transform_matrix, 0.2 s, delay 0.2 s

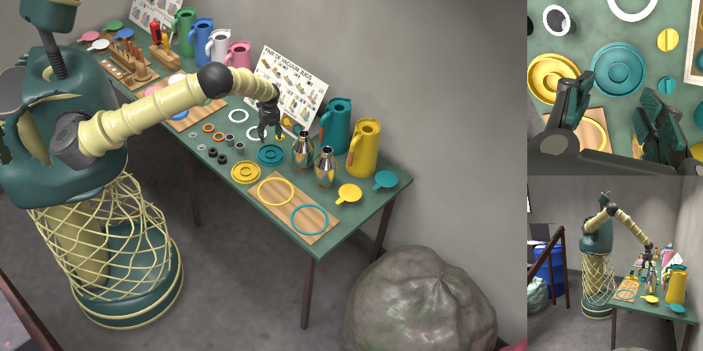R 778 50 141, 1 0 -100, 99 12 1, 62. Base. Camera 471 -1505 1665, 12 65 -75, 98 -19 -1
matrix: -0.119 0.993 0.006 0.778 0.993 0.119 0.001 0.050 0.000 0.006 -1.000 0.141; gripper: 0.062
base: 0.000 0.000 0.000

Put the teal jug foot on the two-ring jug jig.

matrix: -0.119 0.993 0.013 0.786 0.993 0.119 0.002 0.056 0.000 0.013 -1.000 0.076
base: 0.000 0.000 0.001
